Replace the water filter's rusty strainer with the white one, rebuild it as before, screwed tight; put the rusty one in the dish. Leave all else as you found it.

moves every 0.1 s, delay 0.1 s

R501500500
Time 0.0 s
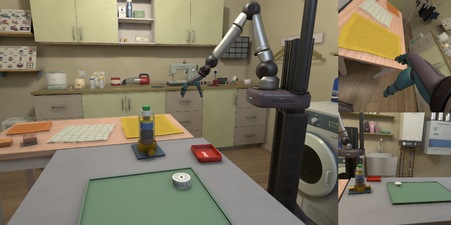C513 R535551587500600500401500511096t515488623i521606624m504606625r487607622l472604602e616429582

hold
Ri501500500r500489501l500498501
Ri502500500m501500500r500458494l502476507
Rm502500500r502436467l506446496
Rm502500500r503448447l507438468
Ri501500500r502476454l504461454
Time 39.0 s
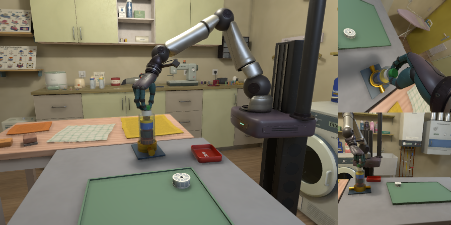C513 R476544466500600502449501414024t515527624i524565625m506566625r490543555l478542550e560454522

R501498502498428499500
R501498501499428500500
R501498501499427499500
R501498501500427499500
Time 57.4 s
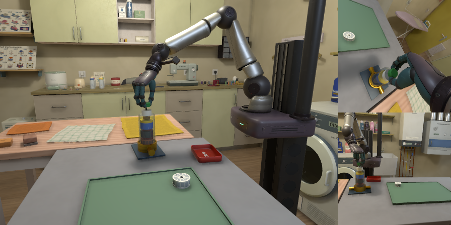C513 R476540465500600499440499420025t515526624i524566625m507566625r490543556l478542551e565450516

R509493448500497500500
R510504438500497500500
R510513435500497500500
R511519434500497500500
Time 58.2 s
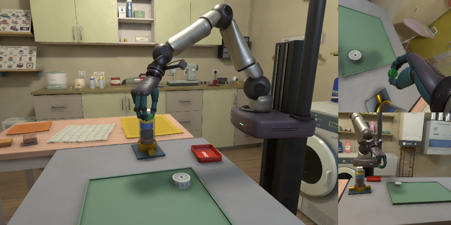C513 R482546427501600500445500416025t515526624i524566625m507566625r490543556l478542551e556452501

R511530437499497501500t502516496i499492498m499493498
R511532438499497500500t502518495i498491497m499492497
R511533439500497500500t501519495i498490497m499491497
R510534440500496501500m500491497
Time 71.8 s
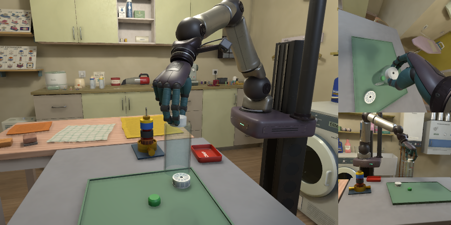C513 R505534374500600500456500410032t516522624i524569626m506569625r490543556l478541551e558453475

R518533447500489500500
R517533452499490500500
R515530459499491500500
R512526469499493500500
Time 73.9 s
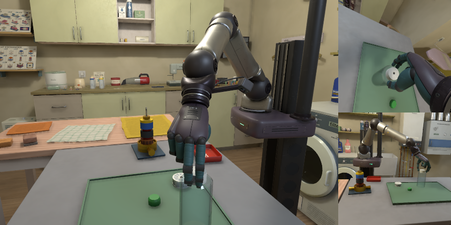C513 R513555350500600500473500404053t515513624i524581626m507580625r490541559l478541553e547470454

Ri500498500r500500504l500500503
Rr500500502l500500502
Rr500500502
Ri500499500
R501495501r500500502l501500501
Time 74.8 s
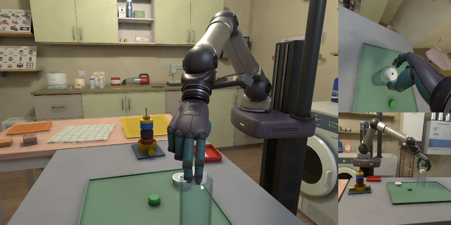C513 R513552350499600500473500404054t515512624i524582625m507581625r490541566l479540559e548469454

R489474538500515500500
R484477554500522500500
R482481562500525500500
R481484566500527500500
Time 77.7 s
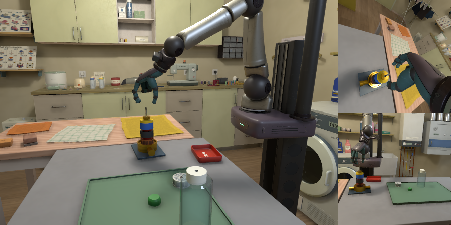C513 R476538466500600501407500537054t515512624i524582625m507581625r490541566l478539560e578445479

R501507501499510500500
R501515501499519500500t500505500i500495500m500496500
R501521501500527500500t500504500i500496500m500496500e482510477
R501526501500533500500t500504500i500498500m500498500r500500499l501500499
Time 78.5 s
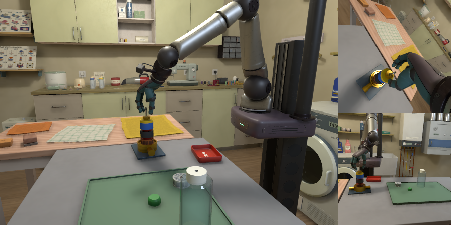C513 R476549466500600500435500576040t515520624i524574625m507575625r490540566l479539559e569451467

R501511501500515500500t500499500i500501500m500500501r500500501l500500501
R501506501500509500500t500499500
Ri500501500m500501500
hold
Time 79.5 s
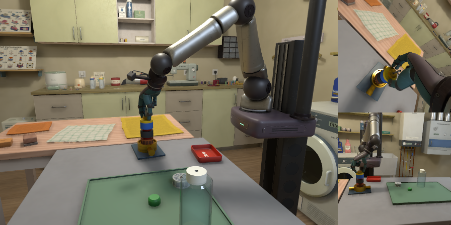C513 R476554466500600500453500588038t515520624i524573625m507574625r490540567l478539560e564455461

Rt500504500i500496500m500495500
R501499501500499500500t500503500i500496500m500495500
R501499501500498500500t500503500i500496500m500495500
R501499501500497500500t500498500i500496500m500495500
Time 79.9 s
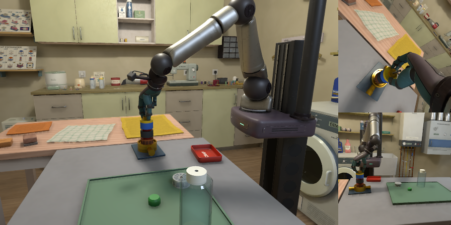C513 R476554466500600500452500588027t515525624i524568625m506567625r490540567l478539560e564455461

R501499501500494500500i500496500m499500500
R501499501500484500500t500501500i500501500m500499500
R501499501500472500500t501511498i499497499m500496498r500500498l501500499
R501499501499457500500t501519496i499493498m500492497r500500497l501500497
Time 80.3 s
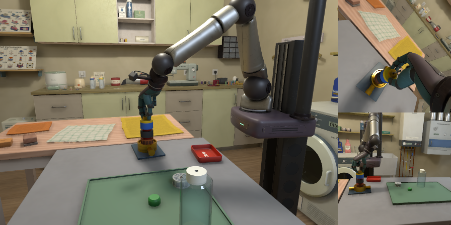C513 R476554466500600500446500584026t515524624i524565626m506565625r490540567l478539560e565454462

R501499501499446500500t501519495i499491498m500491497
R501499501499445501500t501516496r500500497
R501499501500448501500r500500497l501500497
R501499500500453501500t501519494i499491497m499491496
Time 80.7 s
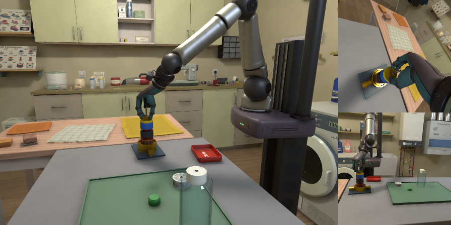C513 R476554466501600500411501545022t515527624i524565625m506564625r490540563l479539557e570448473

R502499500500458501500t502521494i498489497m499489496r500500497
R502499501500462501500t502523492i498488496m499488495r500500497l500500498e493497546
R501499501500464501500l500500498e490501549
R501499501500465500500r500501497l500500498e488504552
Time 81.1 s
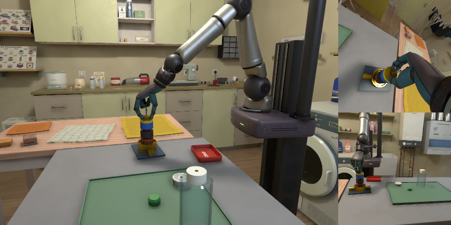C513 R476554466501600500400501497022t515528624i523565625m506564625r490540560l479539554e569446487

R501499501500463500500l500501498e485508557
R501499501500462500500e483512559
R501499501499460501500
R501499501499454500500r500501499l500501499e476526567
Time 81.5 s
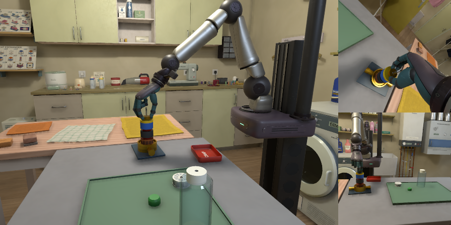C513 R476554466501600501409501458021t515528624i523565625m505564625r490541557l479540552e565448504

R501499501499445500500
R501498501499438500500
R501498501499434500500r499502499
R501498501499433500500
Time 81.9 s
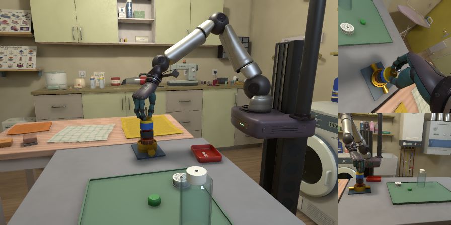C513 R476554466501600501446501416021t515528624i523565625m505563625r490541556l478541551e556458525

R501499501499433500500
R501499501499434500500
R501499502500434500500
R501499501500433500500
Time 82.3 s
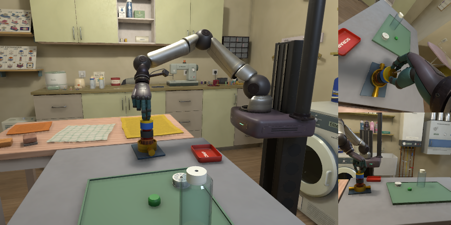C513 R476554466500600500518500402021t515528624i523565625m505563625r490543556l478541551e540475533

R501499501501433500500
R501499501501433499500
R501499501501434499500
R501499501501439499500
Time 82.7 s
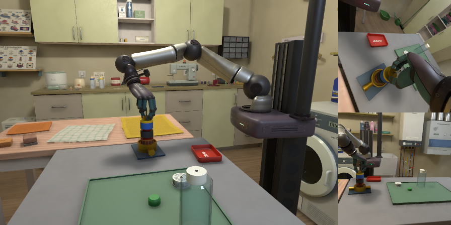C513 R476554466499600499581500441021t515528624i524565625m505563625r490543556l478541551e526487523

R501498501501448500500
R501498501501463500500t501521493m501490496
Rt500515496i499491498m501493498
Rt500517495i499490497m500492497
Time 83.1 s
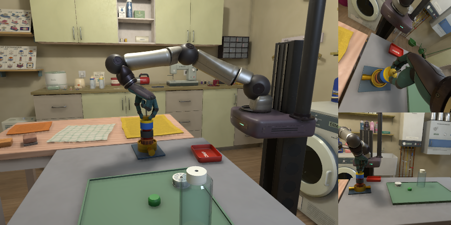C513 R476554466500600499600500498021t515528624i524565625m505563625r490543556l478541551e521491511

Rt501520494i499489497m500490496
Rt502522493i498488496m500488495
Rt503523493m500488495
Rt502515496i498492498m499492497
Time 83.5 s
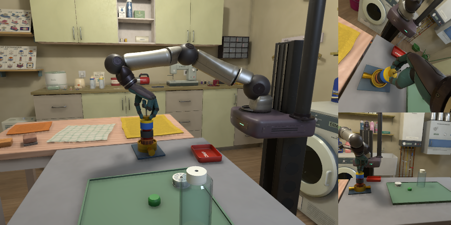C513 R476554466500600500600500506022t514528624i524565625m506564625r490543556l478541551e520492510

R501499502500502500500t500504499i500498499m499498499
R501499501500506500500t500498500i501502500m500502500
R501499501500517500500t500496500i501504500m500504500
R501499501500531500500t501494500i500507500m500508500r500499501l500500501
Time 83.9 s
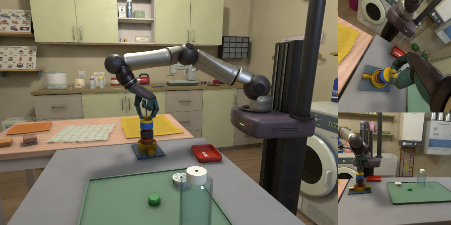C513 R476554466500600500600500503024t513527624i524566625m506565626r490543556l478541551e520491510

R501499501500547500500t502494500r500498504l500500503
R501499501500558500500t501497500i499503500r500499503l500499503e519488541
R501499501500565500500m501501500r500499507l501498506
R501499501499568500500l501499503
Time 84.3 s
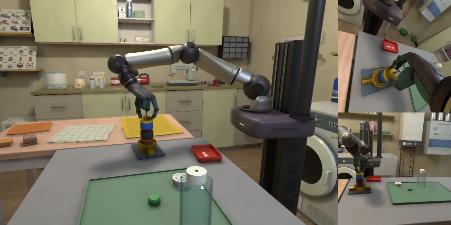C513 R476554466500600501592500460037t514521624i524572625m506573626r490541559l478541553e523489518

R501499500499569500500r500500504l500500503
R501499500499570500500r500500502l500500502
R501499500499570500500r500500502
R501499501499570501500
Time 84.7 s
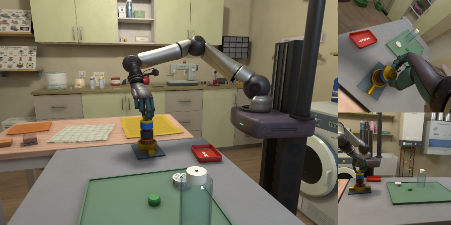C513 R476554466500600501539501408037t514521624i524572625m507573626r490541564l478540557e536479531

R501500501499569501500r500499501l501500501
R502500501499569501500t501501500
R502501501500567501500
R502500501500564501500
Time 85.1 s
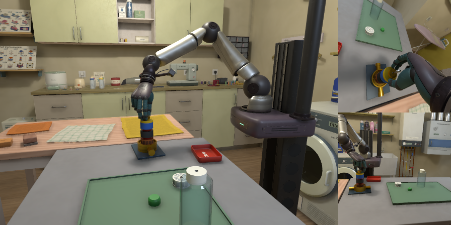C513 R476554466501600501463501407036t515521624i524572625m507573626r490540566l479540559e552462529

R501499501500555502500
R501498502500545502500e526474436
R501498502500538501500m499498499
R501498502500535501500e517488444
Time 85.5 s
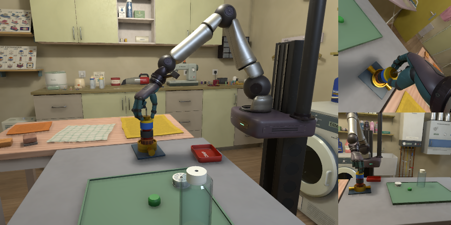C513 R476554466501600500414501449036t515522624i524572625m507573626r490540566l479540559e563449508

R501498501500534501500
R501498500500533501500e514496449
R501497500500533501500m500498500e512499454
R501498500500533500500
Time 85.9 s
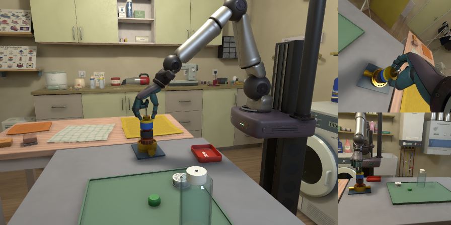C513 R476555466501600500401501485036t515522624i524572625m506573625r490540566l479540559e568446491

R501498501500540500500
R500499501501549500500m500498500e502510451
R500499501501558501500
R500498501502564501500
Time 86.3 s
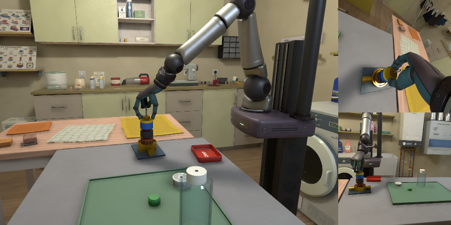C513 R476554466501600499404501528036t515522624i524572625m506573625r490540566l479540559e571447477

R501498501501568501500m500498500
R501499500501569500500m501500500
R502500500501569500500m500501500
R502501499500569499500
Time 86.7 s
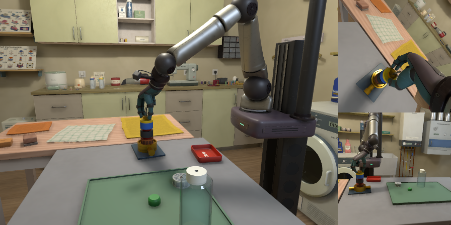C513 R475554466499600499447500585035t515522624i524572625m506571625r490540566l479540559e566454461

R503501499500569499500
R502501499499570499500
R502501500499570499500
R502501500499569498500
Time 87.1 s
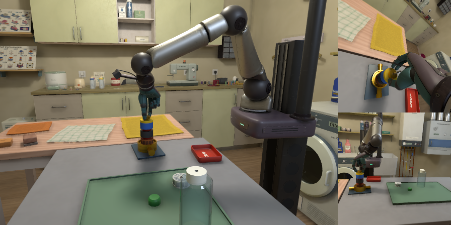C513 R475554466498600500522500598035t515522624i524572625m506572625r490540566l479540559e553467452

R502501500499564498500
R502501500498555498500
R502501500498541499500
R501500501498524499500
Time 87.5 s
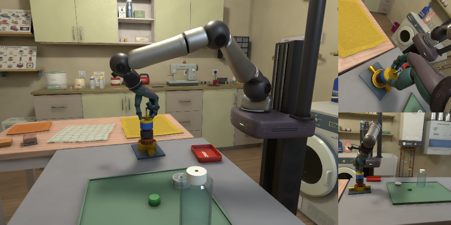C513 R476554466499600501581500558035t515522624i524572625m506572625r490540566l479540559e540478454

R501500501
hold
hold
hold
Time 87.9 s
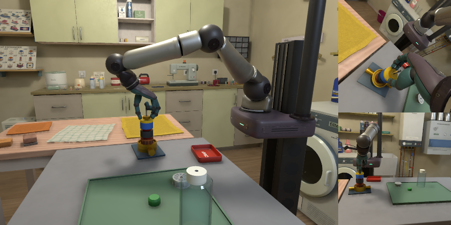C513 R476554466500600500592500540035t515522624i524572625m506572625r490540566l479540559e537480456

Rt500504500i500496500m500495500
R501500501500499500500
R501500501500497500500t500504500i500496500m500495500
R502499501500493500500t500504500i500496500m500495500
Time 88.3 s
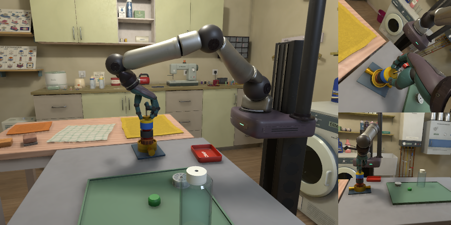C513 R476554466500600500592500540028t515525624i524569625m506568625r490540566l479540559e536480456

R502499500500483500500i500496500m500495500
R501499501500472500500t499499500i500496500m501500500
R501499501500457500500i500495500
R501499501500444500500t499504499i500499500m500497499
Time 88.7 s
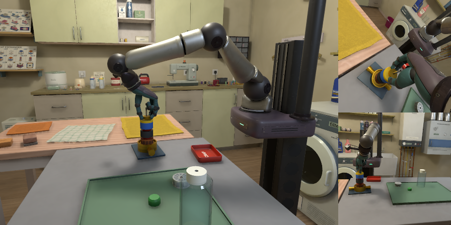C513 R476554466500600500581500558025t516525624i524565625m506566626r490540566l479540559e539478455

R501499500500436500500t501513497i499496498m499492497r500501498l500500499
R501499500500432500500t502521494i499493497m499489496r500500497l500500497
R501499500501431500500t502522494i499491497
R501499501501430501500t501520494r500500497
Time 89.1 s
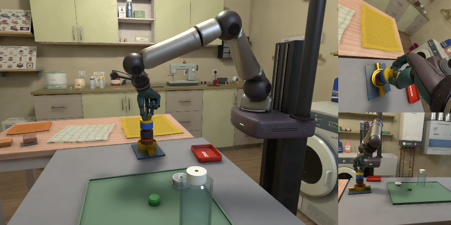C513 R476554466500600499525501597022t517527624i524564625m506564625r490540564l478540557e550469451

R502499501501430501500r500500497l501501498
R502499501500430500500l501501498
R502499501500431500500t500520494r500500497l501501498
R502499501500432500500
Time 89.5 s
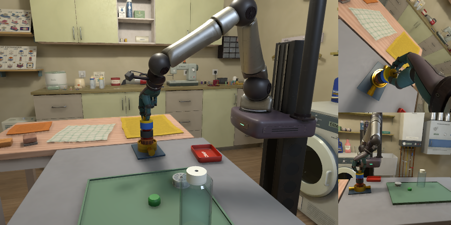C513 R476554466501600500449501586022t517527624i524564625m506564625r490540561l479541555e564457458

R502499501500435501500r500501497l500500498
R502499501500439501500
R502499501499446501500
R502499502499454501500t500519494r500501498l500501498
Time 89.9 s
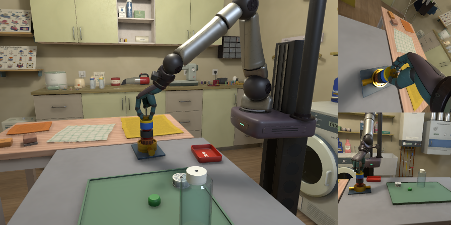C513 R476554466501600500405501531022t516527624i524564625m506564625r490541558l479541553e571448472

R502499502499461501500
R501499502500465501500e491498548
R501499502500466501500r499502499e489501549
R501499502499466501500e487505552
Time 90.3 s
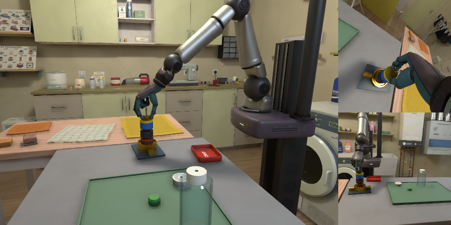C513 R476554466501600501401501486022t516528624i524564625m506565625r490542556l478542551e569446488

R501499502499465500500
R501499502499465500500e483512555
R501499502499459500500
R501499501498449500500
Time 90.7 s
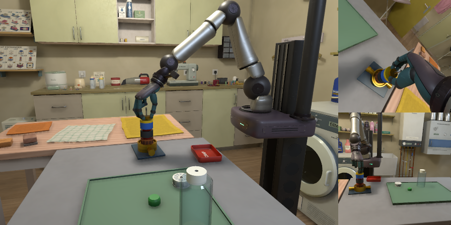C513 R476554466501600502414501449022t516528624i524564625m506565625r490543556l478542551e565448504

R500498502498440500500e464541571
R500498502498434500500
R500498502498432500500
R500498502498431500500
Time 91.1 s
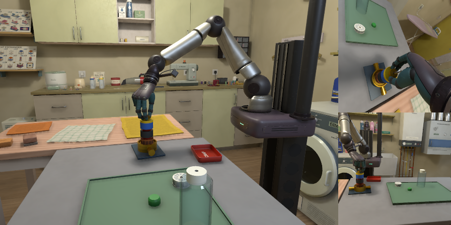C513 R476554466500600502463502407022t516527624i524564625m506564625r490543556l478542551e554459525

R500498502498431499500
R500498501499431499500
R500499501499431499500
R500499501500431499500
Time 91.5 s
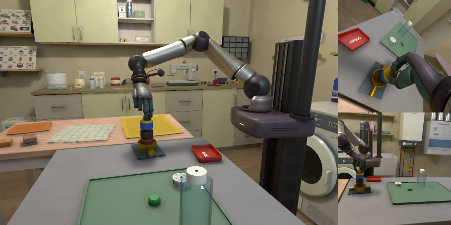C513 R476554466499600500539501408022t516527624i524564625m506564625r490543556l478542551e538475531

R500499501500431499500
R501499501501431499500
R501499500501436499500
R501498500501445499500
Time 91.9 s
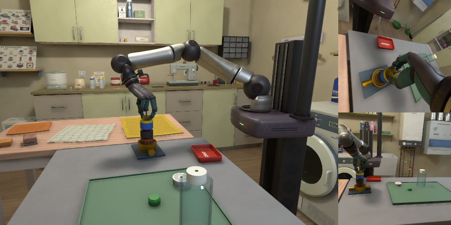C513 R476554466499600500592501461022t516528624i524564625m506565625r490543556l478542551e525487520

R501498500501459499500
R501499500500476499500
hold
hold
